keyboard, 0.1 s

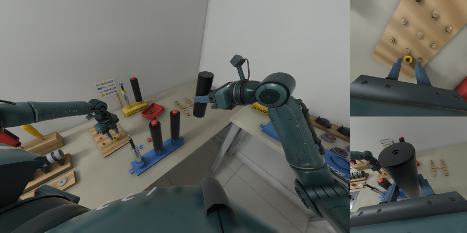R 100 241 363, -58 50 64, 74 0 67, 49. L -357 543 421, -1 100 0, 38 0 92, 36. Base. Head 15 43. Camera 600, 0 69 73, 100 0 0

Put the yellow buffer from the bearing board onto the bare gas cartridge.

R> x10 L> a1 r1
